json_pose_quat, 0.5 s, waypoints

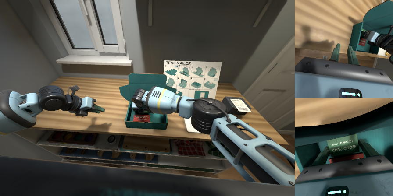R 543 79 18, 32 0 -95, 3 -100 1, 93. L 419 291 152, 44 -36 -82, 3 -91 42, 24. Base. Head 5 43. Camera 101 7 563, 73 6 -68, 9 -100 0
{"right": {"position": [0.543, 0.079, 0.018], "rotation": [0.003, 0.986, 0.017, 0.163], "gripper": 0.093}, "left": {"position": [0.419, 0.291, 0.152], "rotation": [0.204, 0.953, 0.061, 0.215], "gripper": 0.024}, "base": [0.000, 0.000, 0.000], "head": [0.087, 0.751]}

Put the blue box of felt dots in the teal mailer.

{"right": {"position": [0.539, 0.079, 0.041], "rotation": [0.002, 0.986, 0.017, 0.163]}, "left": {"position": [0.419, 0.291, 0.153], "rotation": [0.205, 0.953, 0.061, 0.216]}}
